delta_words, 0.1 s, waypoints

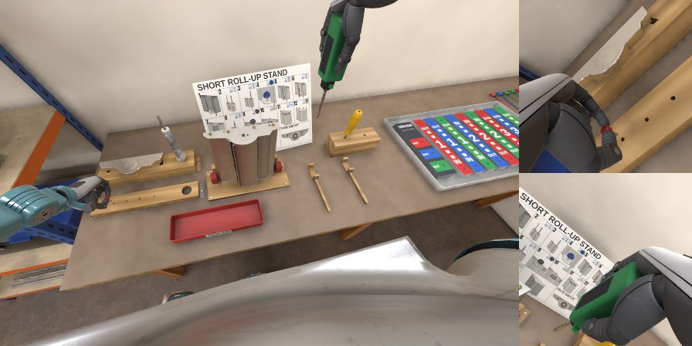R 148 194 399, 0 100 0, -20 0 98, 36, tips 15 20 124, 23 71 125, 6 71 125. L -497 573 271, 0 100 1, 20 1 -98, 1, tips 17 -35 107, 18 -57 108, 6 -45 62. Base. Camera 622, 0 84 55, 100 0 0

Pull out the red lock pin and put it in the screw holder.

R near 1 close 14t503530491i498482495m499484493 L left 2 down 10 near 3 tipaway 0 close 1t501495498i501505497m500500500 B500500500
